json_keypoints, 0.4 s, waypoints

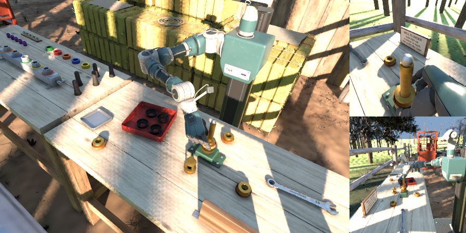R 522 93 80, -27 47 -84, 87 50 0, 33, tips 15 14 124, 15 79 125, 7 45 63, -10 42 56, -22 42 51. Base. Camera 1125 300 731, -65 -40 -65, -56 83 5
{"arm": {"points": [554.3, 36.3, 180.8, 499.1, 79.7, 79.9, 545.3, 106.1, 80.1], "thumb": [15.1, 13.8, 124.3], "index": [14.9, 79.2, 125.4], "middle": [6.7, 45.1, 62.6], "ring": [-10.1, 42.2, 56.1], "little": [-21.9, 41.5, 50.6]}, "base": [0.0, 0.0, 0.000]}

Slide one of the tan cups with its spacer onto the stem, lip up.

{"arm": {"points": [554.3, 36.3, 167.7, 505.6, 83.1, 66.7, 538.4, 102.2, 66.9], "thumb": [17.3, 39.3, 119.2], "index": [18.1, 53.0, 120.2], "middle": [6.7, 44.3, 63.2], "ring": [-9.6, 41.0, 57.1], "little": [-20.7, 39.7, 51.9]}, "base": [0.0, 0.1, 0.001]}
